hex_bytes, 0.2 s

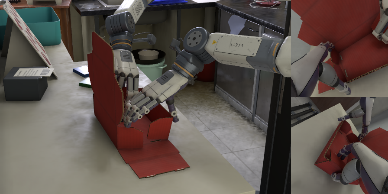R -64 484 1124, -20 97 -12, 37 -4 -93, 47, tips 15 18 124, 23 81 125, 6 80 125, -10 41 62, -21 40 56. L 21 475 959, -7 100 1, 91 6 41, 96, tips 12 11 123, 21 -130 107, 2 -128 110, -13 -131 105, -31 -125 83. Base. Camera 1311, 0 39 92, 100 0 0

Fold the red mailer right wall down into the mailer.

80D7E880D7DF7EE802A99800800800800800800800800800800800800800800800800800800800800800000800800800800800800800800800800800800800800800800800800
